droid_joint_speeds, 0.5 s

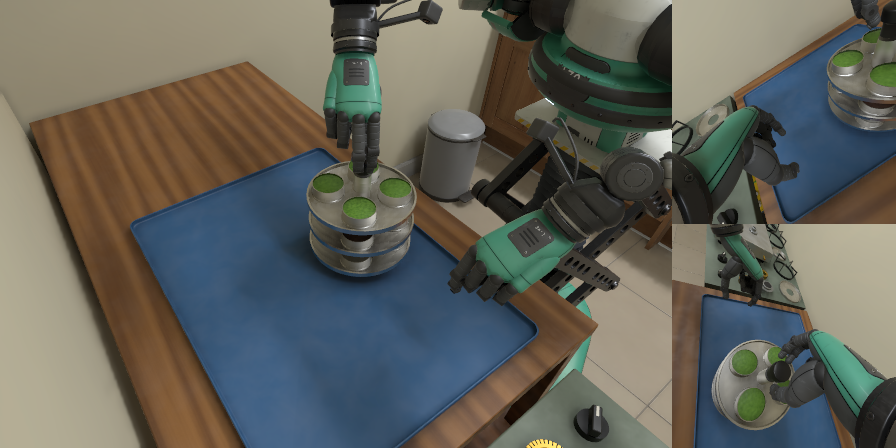R joints 99 35 -78 94 93 -67 -3, 530 -11 1029, -1 -2 -100, 47 88 -2, 43, tips 15 18 124, 24 77 126, 6 76 125, -9 41 64, -22 39 58. L joints 125 76 -123 129 65 -50 67, 471 202 935, -1 -25 -97, -100 0 1, 31, tips 15 -15 124, 15 -79 125, 6 -43 74, -9 -40 66, -21 -39 60. Torso joints 228. Camera 814 461 1410, -32 -64 -69, -89 45 -1

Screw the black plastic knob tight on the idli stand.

[-0.05, -0.67, 0.20, -1.22, 0.69, -1.07, -2.33, 0.63, 0.000, 0.012, 0.000, 0.000, -0.014, -0.001, 0.000, -0.013, 0.000, 0.001, -0.002, 0.002, 0.000, -0.001, 0.001, 0.00, 0.00, 0.00, 0.00, -0.01, 0.00, 0.01, 0.67, 0.000, 0.000, 0.000, 0.000, 0.000, 0.000, 0.000, 0.000, 0.000, 0.000, 0.000, 0.000, 0.000, 0.000, 0.000, 0.001]
